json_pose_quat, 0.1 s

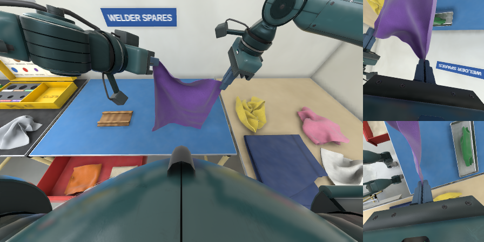R 449 -140 1094, 13 25 -96, 99 -6 12, 2. L 452 80 1170, 78 -41 -47, 46 89 0, 2. Base. Head 0 52. Camera 105 0 1335, 62 0 -78, 0 -100 0
{"right": {"position": [0.449, -0.140, 1.094], "rotation": [0.045, -0.716, -0.684, -0.134], "gripper": 0.002}, "left": {"position": [0.452, 0.080, 1.170], "rotation": [0.502, 0.206, 0.831, -0.122], "gripper": 0.002}, "base": [0.000, 0.000, 0.000], "head": [-0.001, 0.902]}

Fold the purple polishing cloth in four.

{"right": {"position": [0.444, -0.149, 1.104], "rotation": [0.035, -0.714, -0.692, -0.102], "gripper": 0.000}, "left": {"position": [0.447, 0.077, 1.159], "rotation": [0.493, 0.261, 0.815, -0.156], "gripper": 0.003}}
